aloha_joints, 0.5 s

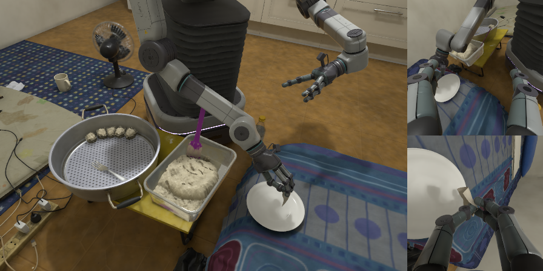R joints 44 0 -45 59 -14 -20 34, 751 28 325, 69 39 -61, 56 26 79, 0, tips 0 -6 147, 12 6 148, -12 5 148. L joints 14 43 -3 115 105 -77 -11, 491 201 502, -6 -91 -41, -94 20 -29, 126, tips 0 75 145, 12 -74 147, -12 -74 147. Torso joints 17. Camera 1085 -425 994, -67 31 -68, 38 92 5
[0.242, 0.754, -0.057, 2.006, 1.825, -1.341, -0.194, 1.00, 0.000, 0.075, 0.145, 0.012, -0.074, 0.147, -0.012, -0.074, 0.147, 0.772, 0.006, -0.787, 1.030, -0.251, -0.344, 0.589, 0.00, 0.000, -0.006, 0.147, 0.012, 0.006, 0.148, -0.012, 0.005, 0.148, 0.017]

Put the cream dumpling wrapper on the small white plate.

[0.242, 0.754, -0.056, 2.007, 1.825, -1.341, -0.194, 1.00, 0.000, 0.075, 0.145, 0.012, -0.074, 0.147, -0.012, -0.074, 0.147, 0.869, -0.187, -0.611, 0.615, -0.421, -0.070, 0.511, 0.00, 0.000, 0.001, 0.144, 0.012, 0.000, 0.145, -0.012, -0.001, 0.145, 0.017]
